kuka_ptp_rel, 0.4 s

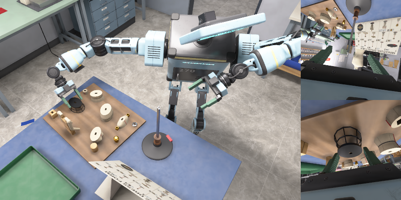R joints -40 82 57 54 134 -87 -104, 330 -703 62, 36 53 -77, -83 56 0, 75. L joints -8 147 56 126 79 -10 52, 449 -19 333, 40 -79 -47, 89 45 -1, 110. Torso joints 390. Base. Camera 1129 -148 1092, -64 -8 -76, -12 99 0

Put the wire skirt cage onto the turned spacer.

R: PTP_REL {A1 0.07, A2 0.00, A3 0.13, A4 0.01, A5 -0.13, A6 -0.11, A7 0.13}
R: GRIP(64.9)
